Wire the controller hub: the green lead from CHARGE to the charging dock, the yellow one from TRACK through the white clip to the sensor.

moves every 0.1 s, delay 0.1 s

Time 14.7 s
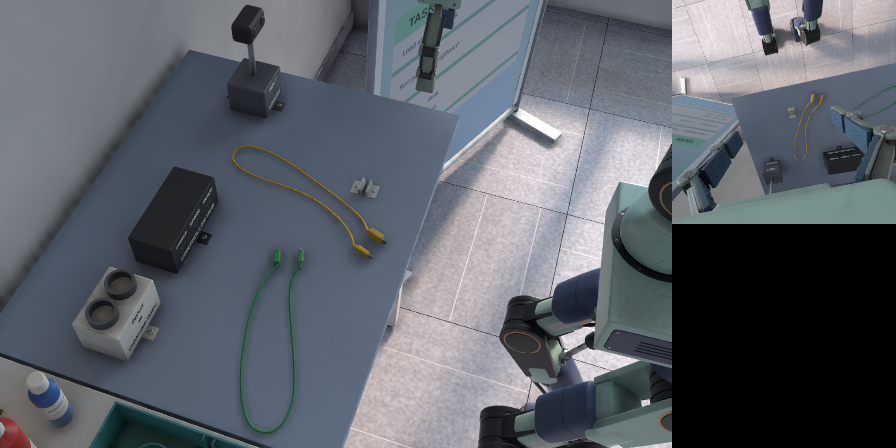C552 R539685473500600499473499404138e612600428

hold
hold
hold
R495505497500501500460
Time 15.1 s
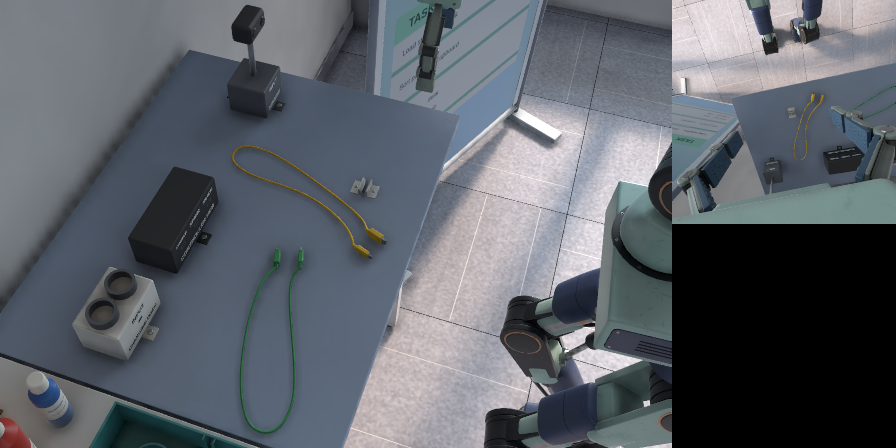C552 R539685473500600499473499404138e612600428

R489511492501503500460
R480520486502505501460
R474528481502508502460
R470533478503511502460
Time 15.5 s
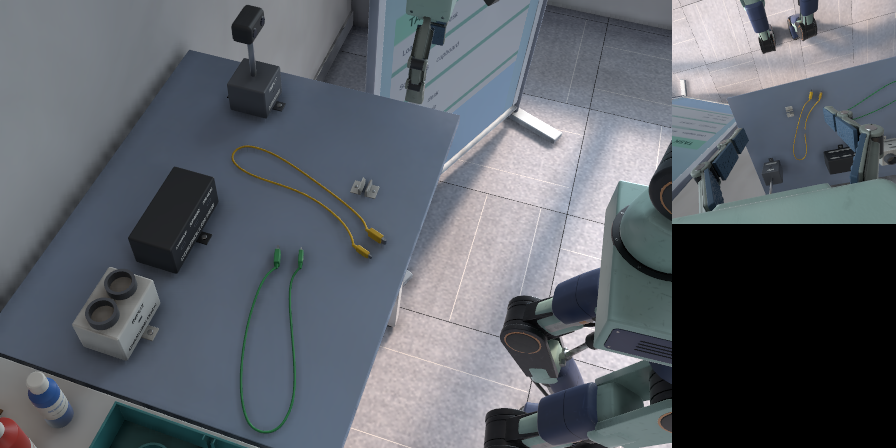C552 R534690469500600501469501405118e610601428

R467535477503513502460
R466536476504515502460
R466536476505517503460
R466536475506519503464
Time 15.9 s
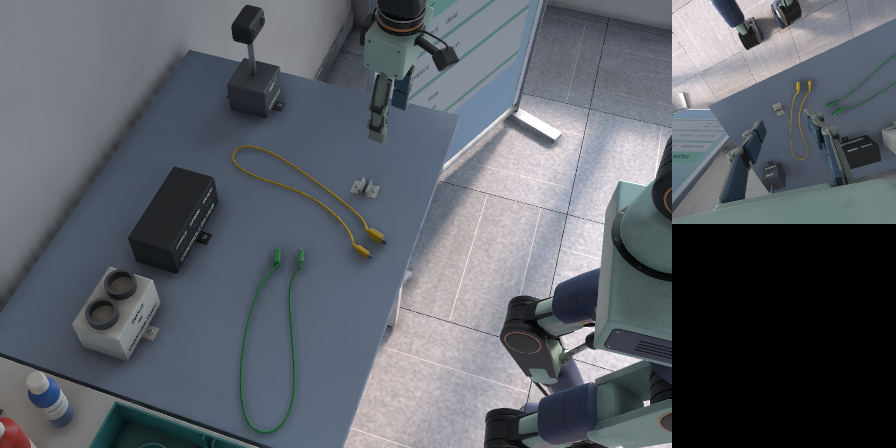C552 R521705460499600506451504413060e600603430

R467536476507521502500
R467537476507523502500
R468536477508525502500
R469536478509527501500
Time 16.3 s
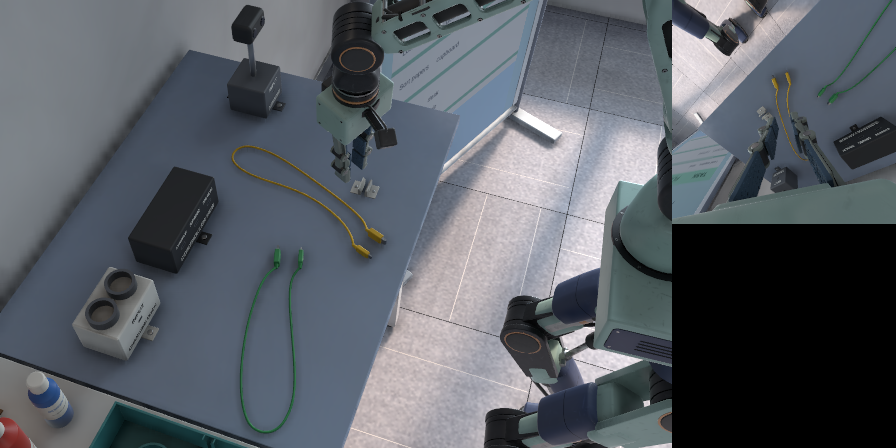C552 R507721449500599516427511433024e583609428

R469536479509528500500
R472534482509529499500
R476532484509529498500
R480530486508526498500
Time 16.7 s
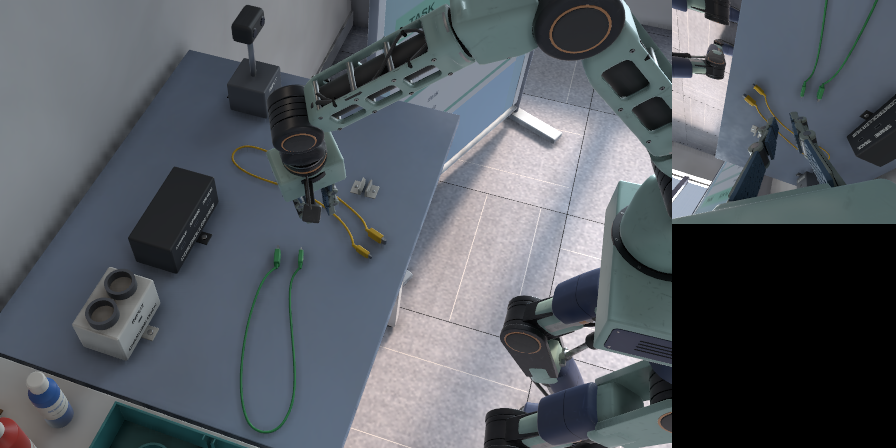C552 R494736439511596527406519471024e562624419

R484528489507523498500
R489521493505517498500
R494514496503510499500
hold
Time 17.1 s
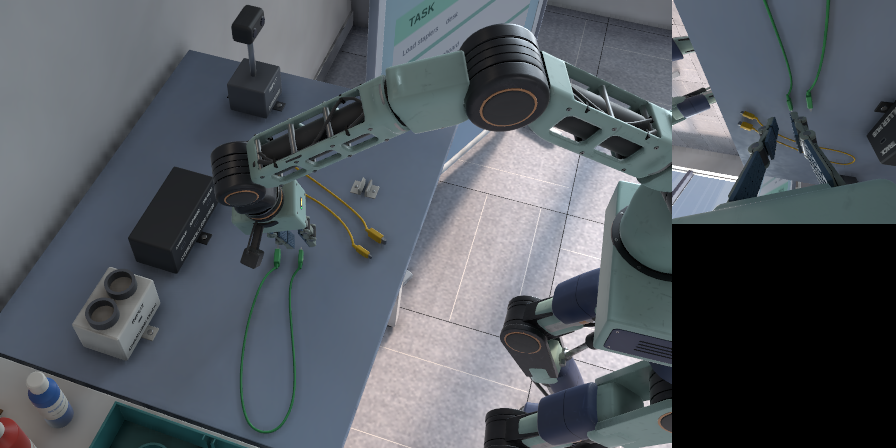C552 R488747435524592531403524504024e547642412

R499502500501501501500
hold
R500500500
R500501500
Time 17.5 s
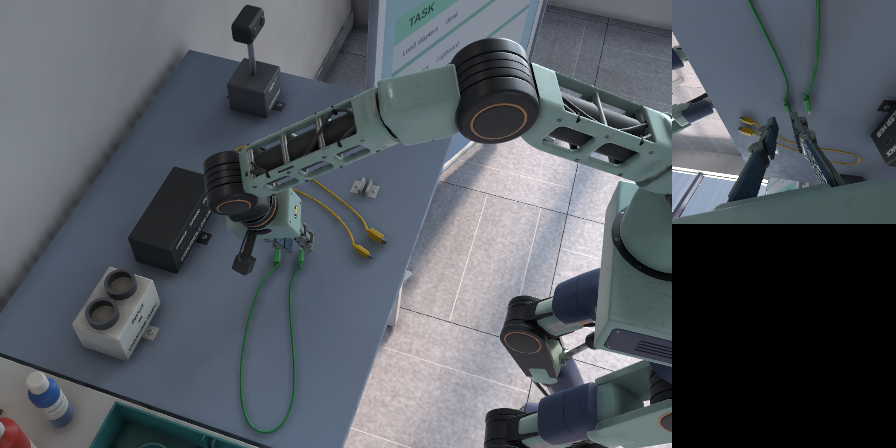C552 R487750434526591532404524511024e546645412

R500507501
R500515501499500501500
R501522501
R501524501499500501500
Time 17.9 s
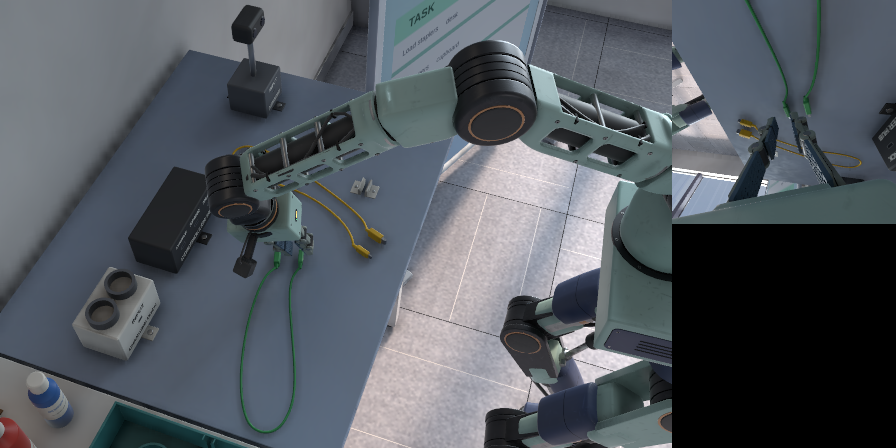C552 R487753434526591531403523511024e545646412

R500518501500500501500
R500509500500500501500
hold
R500502500
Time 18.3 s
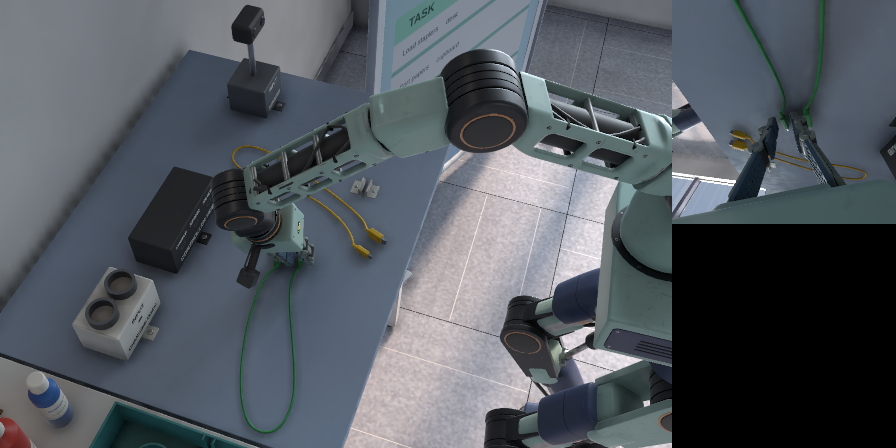C552 R487760435525592531403522511024e544649412

hold
hold
R501500499500500500493
R501497499
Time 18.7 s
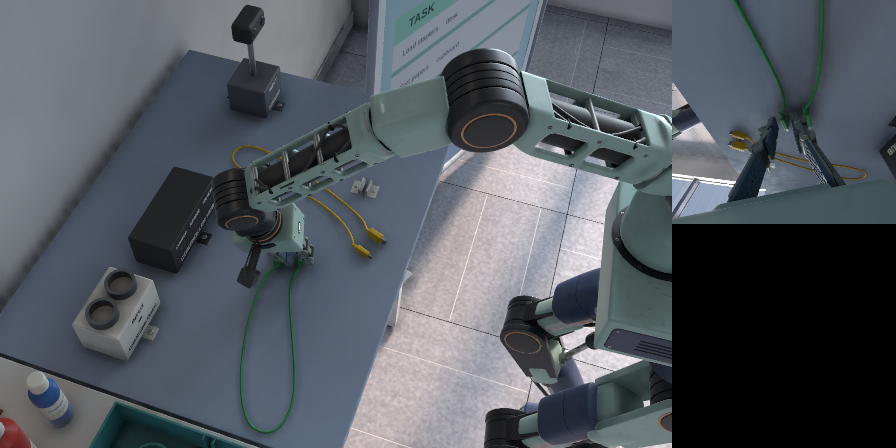C552 R487760435524592531403522511024e544649412

hold
hold
hold
hold
hold
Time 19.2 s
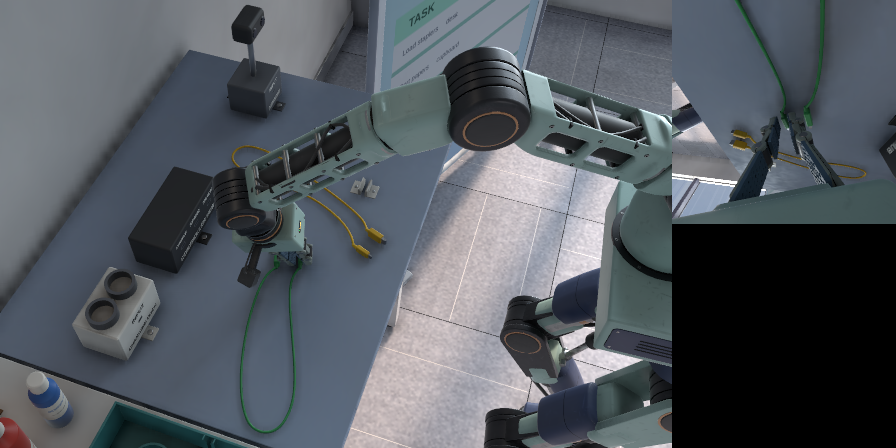C552 R487759434524592531403522511017e544648412

R500500500500500500483
hold
hold
hold
hold
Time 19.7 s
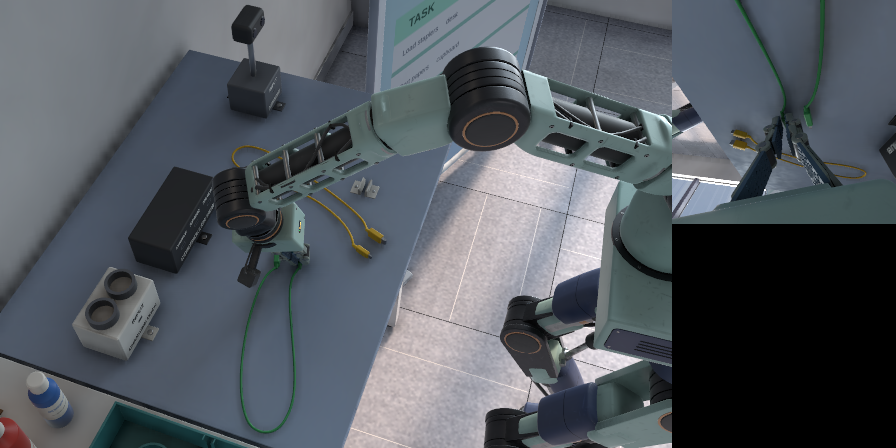C552 R487759434524592531403522511007e544648412

hold
hold
hold
R498492499500498500500
R495483496500494500500
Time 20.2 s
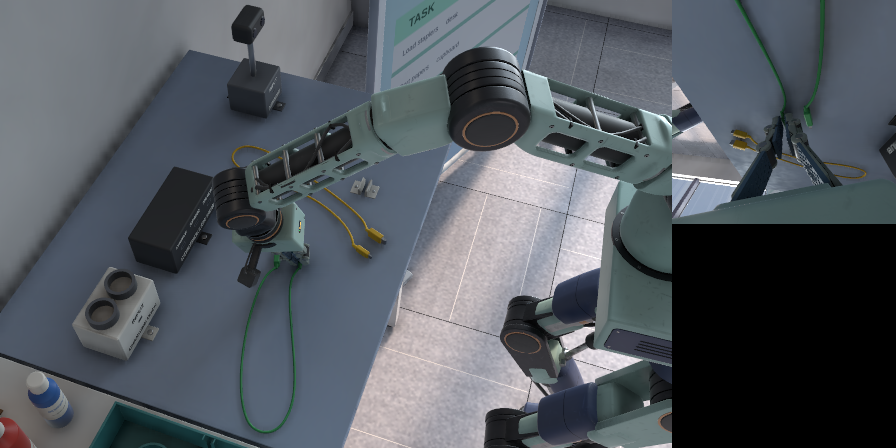C552 R487759434524592531403522511007e544648412

R490474491500487501500
R485469487500481502500
R482471484498476506500
R480477484496474511500
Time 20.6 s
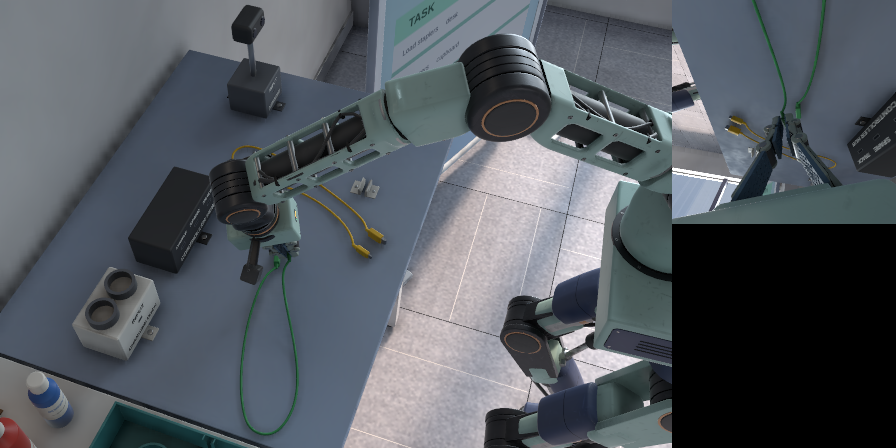C552 R482748430514593535402519489007e548642410

R481483486494475516500
R482488487491477519500
R483491489488478521500
R484493491486480520500
